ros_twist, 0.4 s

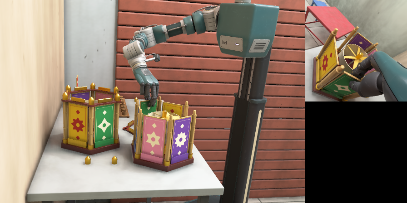R 498 17 175, 0 9 -100, -5 99 9, 0, tips 15 39 125, 24 52 126, 6 54 125, -10 43 56, -22 42 51. Base. Camera 1097 987 514, -51 -81 -28, -86 51 7

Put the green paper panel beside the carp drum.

twist: {linear: {x: 0.005, y: 0.007, z: -0.023}, angular: {x: -0.03, y: 0.01, z: 0.00}}
gripper: {position: 0.000}
thumb: {thumb_x: 0.000, thumb_y: 0.000, thumb_z: 0.000}
index: {index_x: 0.000, index_y: 0.000, index_z: 0.000}
middle: {middle_x: 0.000, middle_y: 0.000, middle_z: 0.000}
ring: {ring_x: 0.000, ring_y: 0.000, ring_z: 0.000}
little: {little_x: 0.000, little_y: 0.000, little_z: 0.000}
cmd_vel: {linear: {x: 0.000, y: 0.000}, angular: {z: 0.000}}
